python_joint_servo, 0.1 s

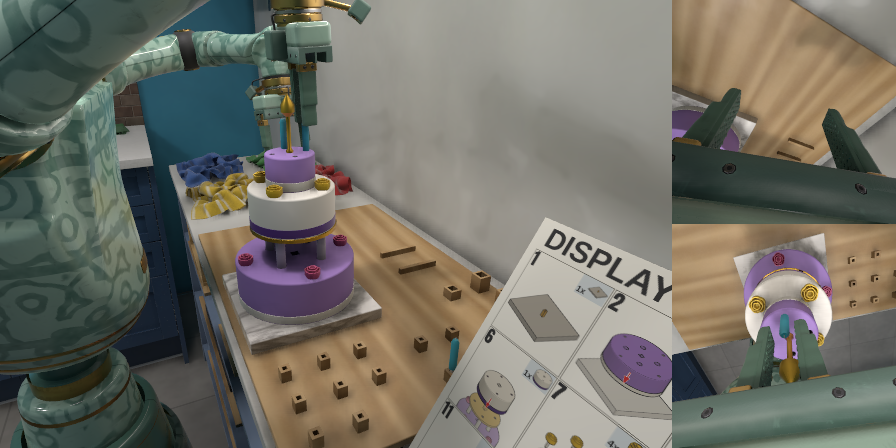R joints 130 30 -99 106 -97 109 -147, 416 -103 321, 4 0 -100, 9 -100 0, 22. L joints 106 52 -95 113 -110 96 -38, 452 195 193, 5 -18 -98, 94 34 -1, 80. Torso joints 341. Base. Camera 256 -721 431, 29 87 -40, 95 -32 -1
right.servo_j([2.268, 0.525, -1.721, 1.849, -1.701, 1.904, -2.560])
right.gripper.move(0.022)
left.servo_j([1.853, 0.905, -1.652, 1.974, -1.923, 1.670, -0.669])
left.gripper.move(0.080)
torso.move(0.341)
base.move(0.000, 0.000, 0.000)

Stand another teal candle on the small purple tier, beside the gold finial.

right.servo_j([2.302, 0.569, -1.747, 1.816, -1.705, 1.942, -2.627])
left.servo_j([1.853, 0.902, -1.652, 1.973, -1.923, 1.671, -0.668])
